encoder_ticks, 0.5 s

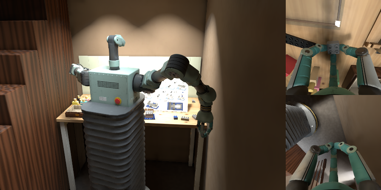R joints 52 147 -100 125 -92 55 -98, -21 -570 169, 0 0 -100, -60 -80 0, 0, tips 0 -5 146, 5 7 147, -8 6 147. L joints 87 55 -112 96 -116 78 -109, 482 351 38, 0 0 -100, -63 -78 0, 27, tips 0 25 146, 20 -14 147, -14 -8 144. Torso joints 409. Base. Camera -1164 -656 810, 87 34 -34, 36 -93 -1
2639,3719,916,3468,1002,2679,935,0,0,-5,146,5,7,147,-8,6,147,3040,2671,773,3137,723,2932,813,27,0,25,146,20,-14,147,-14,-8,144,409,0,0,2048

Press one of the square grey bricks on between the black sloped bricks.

2639,3719,916,3468,1002,2679,936,0,0,-2,145,1,4,144,-3,4,145,3051,2674,773,3143,726,2944,809,12,0,20,145,16,-5,144,-13,-8,144,409,0,0,2048
